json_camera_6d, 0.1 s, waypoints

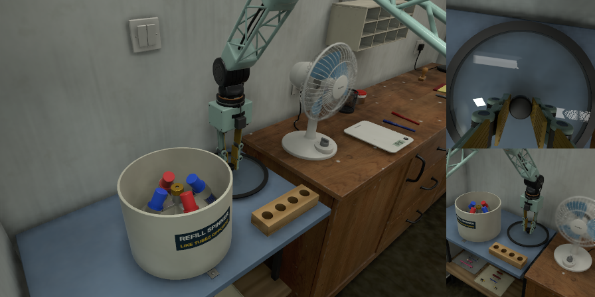R 23 58 1076, 0 85 52, 79 -32 52, 35. Camera 658, 0 -85 -52
{"arm": {"position": [0.023, 0.058, 1.076], "rotation": [-0.607, -0.417, 0.677, 0.795, -0.317, 0.517], "gripper": 0.035}}

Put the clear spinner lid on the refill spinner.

{"arm": {"position": [0.022, 0.058, 1.076], "rotation": [-0.606, -0.413, 0.680, 0.796, -0.316, 0.517], "gripper": 0.000}}
